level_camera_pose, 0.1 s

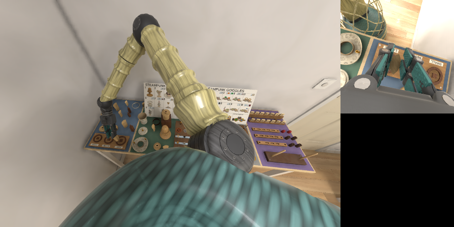R -410 720 366, 1 83 -55, -100 6 7, 23. Base. Camera 848, 0 79 61, 100 0 0
R397680341501583445400506507023 B500500500

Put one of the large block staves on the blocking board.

R397682341500582443400505507017
